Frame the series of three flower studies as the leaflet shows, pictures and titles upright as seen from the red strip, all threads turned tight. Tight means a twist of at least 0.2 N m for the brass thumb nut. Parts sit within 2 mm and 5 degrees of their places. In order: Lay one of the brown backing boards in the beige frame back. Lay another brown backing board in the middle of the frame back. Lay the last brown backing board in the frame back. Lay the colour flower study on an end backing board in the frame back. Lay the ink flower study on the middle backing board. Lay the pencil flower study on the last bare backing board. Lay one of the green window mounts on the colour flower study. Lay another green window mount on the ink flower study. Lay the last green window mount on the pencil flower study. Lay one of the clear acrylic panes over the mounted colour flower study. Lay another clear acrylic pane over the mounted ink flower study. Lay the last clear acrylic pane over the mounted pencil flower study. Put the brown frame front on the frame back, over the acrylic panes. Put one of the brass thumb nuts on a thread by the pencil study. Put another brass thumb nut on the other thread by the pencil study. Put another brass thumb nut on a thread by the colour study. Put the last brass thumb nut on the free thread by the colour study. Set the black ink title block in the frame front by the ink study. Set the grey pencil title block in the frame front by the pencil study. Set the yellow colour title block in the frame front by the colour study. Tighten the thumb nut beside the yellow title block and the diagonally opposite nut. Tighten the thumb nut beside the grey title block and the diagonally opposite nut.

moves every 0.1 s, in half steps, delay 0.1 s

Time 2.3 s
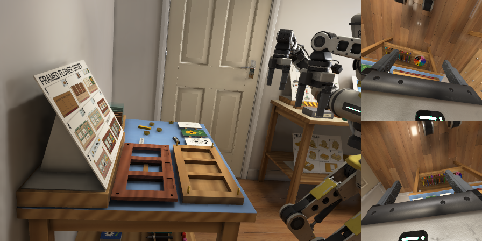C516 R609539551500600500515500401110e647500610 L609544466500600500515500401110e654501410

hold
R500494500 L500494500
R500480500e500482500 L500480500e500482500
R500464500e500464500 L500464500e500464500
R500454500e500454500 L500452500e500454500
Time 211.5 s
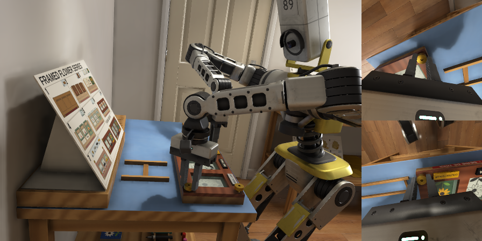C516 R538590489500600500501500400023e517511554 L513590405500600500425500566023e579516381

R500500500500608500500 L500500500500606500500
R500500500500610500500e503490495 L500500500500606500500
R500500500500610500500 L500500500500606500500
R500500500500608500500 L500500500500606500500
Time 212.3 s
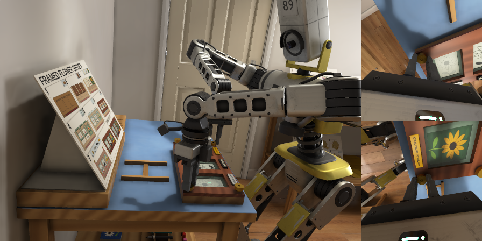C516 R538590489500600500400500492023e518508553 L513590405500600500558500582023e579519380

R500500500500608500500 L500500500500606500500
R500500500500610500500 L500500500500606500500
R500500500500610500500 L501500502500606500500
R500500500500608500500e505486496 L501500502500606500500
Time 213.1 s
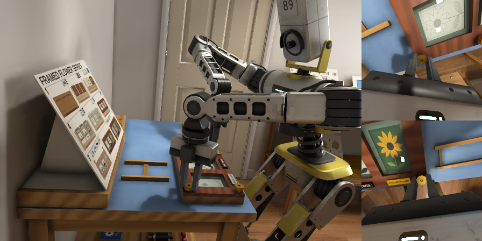C516 R538590489500600500488500599023e520503551 L513590405500600500586500449023e579523379

hold
hold
hold
R500500500500502500510 L500500500500502500510
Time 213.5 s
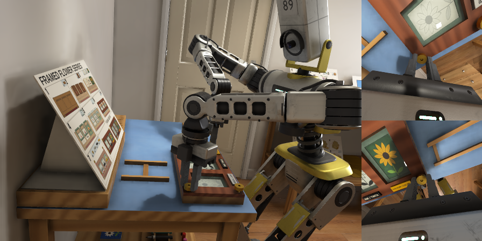C516 R538590489500600500506500600023e520503551 L513590405500600500575500434023e579523379

R500500500500502500509 L500500500500502500509
L500500500
hold
R500488500500498500500 L502488499500498500500
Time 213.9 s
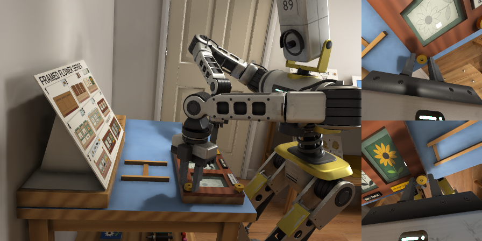C516 R538590489500600500507500600032e520503551 L513590405500600500575500434032e579523379

R498464501500490500500 L504464499500490500500
R492456500500468500503 L509456501500470500500
R482468497500442500500 L518466503500444500500
R476484497500422500500e499506511 L522482504500426500503
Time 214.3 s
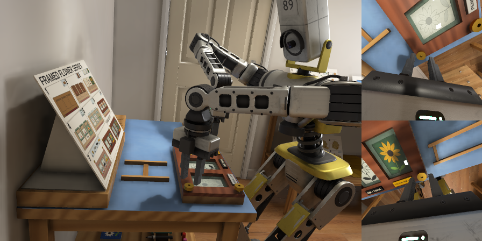C516 R538584489500600500496500600035e521501554 L514584405500600500581500441032e581520378

R472494496500412500500e497512509 L526494502500416500500
R472498498500408500500e494516508 L528498502502412499504
R472500496500408500500 L528500502502410499500
R472500496500408500503 L526500502500410500500
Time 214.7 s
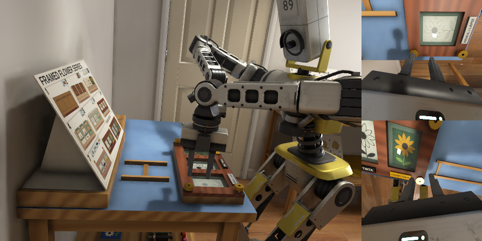C516 R532582488501600500439500579035e520504556 L520582406500600500600500496036e585518376

R472500498498408501500 L526500504499410498500e517488493
R472498498498408501500 L526498502500410500500e520486492
R472498498500408500500 L528498504500412500500e520486492
R472500496501408502500 L528500504500412500503e519490492
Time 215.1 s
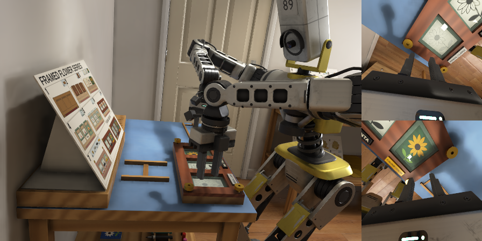C516 R526582488500600500403500524038e519508557 L525581407500600500581500559036e588515374

R472500496500408500500 L528500502500410500500e519490492
R474500498500408500500 L528500502500410500500e519492492
R474498496500408500500 L526500502500410500500e519488494
R472500498500408500500 L526500504500410500500
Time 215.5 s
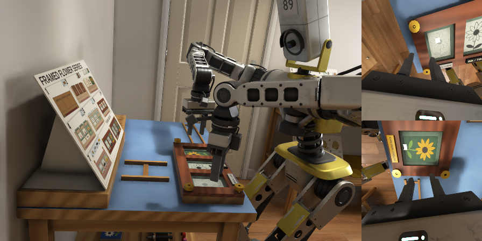C516 R520582487500600500409500458038e518511558 L531581407500600500529500596039e593513372

R472500498500408500500 L526498502500410500500
R472500496500408500500e497508497 L528498502502412499500
R472500496500408500500e497506499 L528500502502412499500
R474498496500408500500e497506499 L528500504500410500500
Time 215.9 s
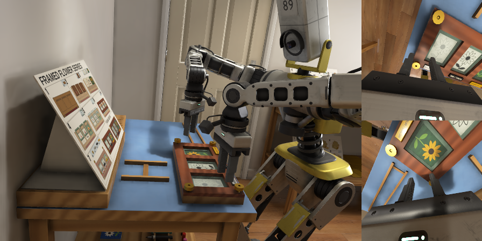C516 R514582487500600500455500410038e517514557 L537581408500600500464500593039e597511370

R474498498500408500500 L526498504499410498500
R472500498498408501500 L526500502499412498500
R472502498500410500500 L526502502500416500500
R479508498501426502500 L522506504500428500500e514492498
